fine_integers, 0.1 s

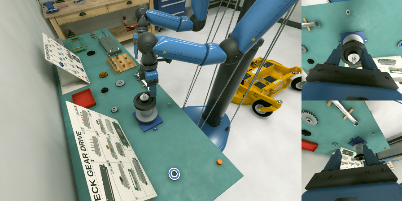R 415 -242 214, 33 47 -82, -82 57 0, 64. L 503 7 201, 0 0 -100, 28 96 0, 57. Base. Camera 722 446 673, -29 -60 -75, -86 50 -7
41533,-24205,21370,-11935,22855,3736,6400,50268,722,20073,-4476,-31085,43,5733,0,0,0

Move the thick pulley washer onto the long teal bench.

41546,-24189,21367,-11938,22857,3740,6400,53736,933,19423,-6291,-30757,-33,5733,1,3,0
